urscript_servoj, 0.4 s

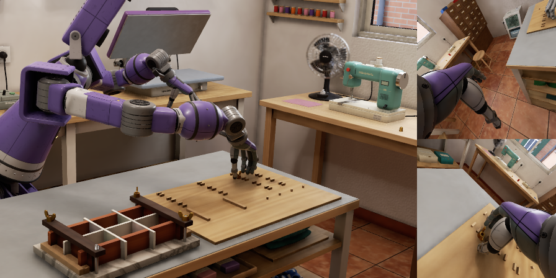R joints 116 34 -89 62 109 -55 -38, 662 -139 31, 0 0 -100, 53 85 0, 49, tips 14 15 125, 21 78 125, 4 79 126, -13 79 121. L joints 58 70 -8 131 63 -89 41, 455 302 121, 0 0 -100, -100 0 0, 96, tips 15 12 123, 21 -106 124, 4 -106 125, -13 -107 122. Torso joints 361. Base. Camera 525 -1984 654, 2 96 -27, 100 0 4
servoj([2.0244, 0.5945, -1.5594, 1.0738, 1.9068, -0.9579, -0.6667]) # right
rq_move(126) # right
set_thumb([0.014, 0.015, 0.125]) # right
set_index([0.021, 0.078, 0.125]) # right
set_middle([0.004, 0.079, 0.126]) # right
set_ring([-0.013, 0.079, 0.121]) # right
servoj([1.0169, 1.2279, -0.1453, 2.2858, 1.1029, -1.5591, 0.7139]) # left
rq_move(0) # left
set_thumb([0.015, 0.012, 0.123]) # left
set_index([0.021, -0.106, 0.124]) # left
set_middle([0.004, -0.106, 0.125]) # left
set_ring([-0.013, -0.107, 0.122]) # left
set_torso([0.361])
set_base([0.000, 0.000, 0.0000])

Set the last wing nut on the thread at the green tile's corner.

servoj([2.0240, 0.5944, -1.5593, 1.0743, 1.9060, -0.9571, -0.6661]) # right
rq_move(175) # right
set_thumb([0.015, 0.022, 0.125]) # right
set_index([0.021, 0.067, 0.125]) # right
set_middle([0.004, 0.067, 0.126]) # right
set_ring([-0.013, 0.067, 0.121]) # right
set_base([0.000, 0.000, -0.0001])
